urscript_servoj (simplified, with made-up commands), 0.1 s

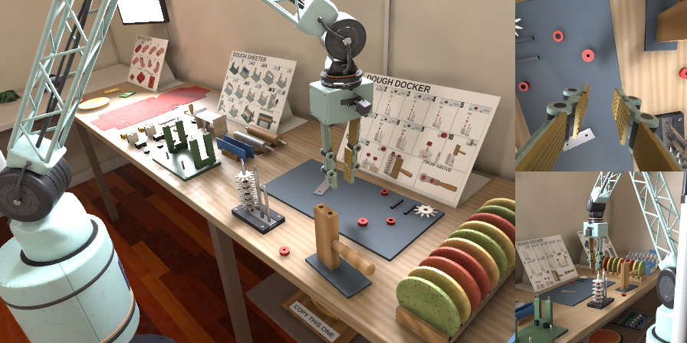R joints 37 32 100 0 50 -109, 630 -453 146, -2 2 -100, -95 31 2, 36. Torso joints 88. Camera -23 -1017 672, 50 71 -50, 76 -63 -13
servoj([0.6489, 0.5551, 1.7475, 0.0064, 0.8660, -1.9079])
rq_move(203)
set_torso([0.088])

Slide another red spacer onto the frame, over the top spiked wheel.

servoj([0.6675, 0.6310, 1.6789, -0.0018, 0.8337, -1.9209])
